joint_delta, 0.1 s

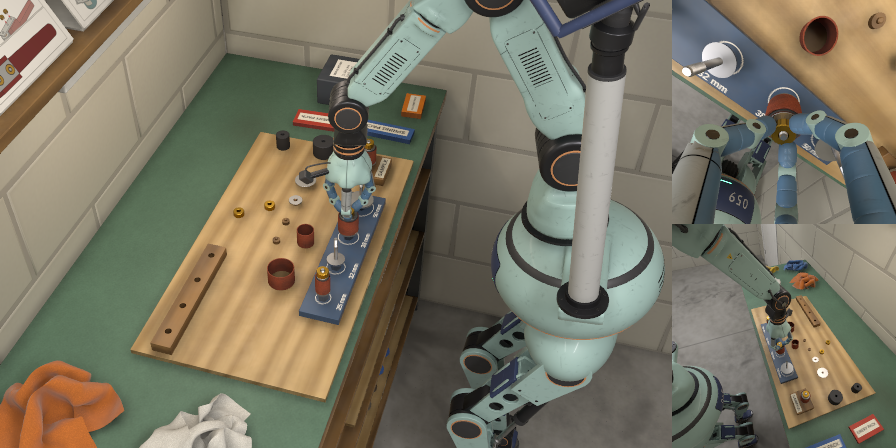R joints -11 16 123 -2 35 93, 376 76 109, -1 0 -100, 17 -99 0, 17, tips 0 -17 146, 16 5 145, -12 11 145. Torso joints 287. Base. Camera 49 1290 1268, 20 -69 -69, -96 -28 0

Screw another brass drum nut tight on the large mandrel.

R500499499499501505498t500499500i501500500m499501500 B500500500
